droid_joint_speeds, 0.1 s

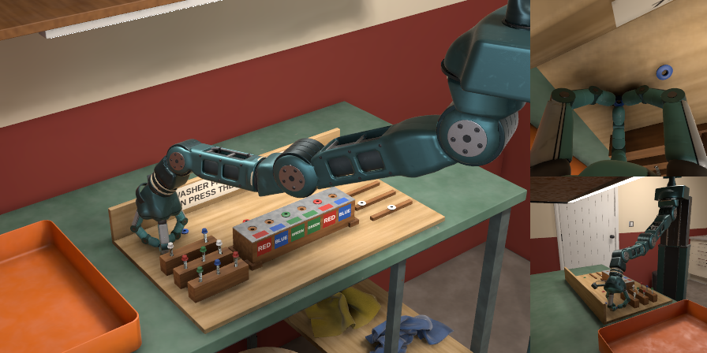R joints 2 57 31 12 -50 161, 714 -3 9, 0 0 -100, -98 -21 0, 13, tips 0 -14 135, 13 7 136, -14 8 136. Torso joints 656. Base. Camera -156 1149 987, 41 -77 -49, -88 -47 -1

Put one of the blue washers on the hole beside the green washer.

[0.04, -0.43, 1.38, -0.11, -0.92, 0.19, 1.00, 0.000, 0.000, 0.000, 0.000, 0.000, 0.000, 0.000, 0.000, 0.000, 0.000, 0.000, 0.000, 0.00]
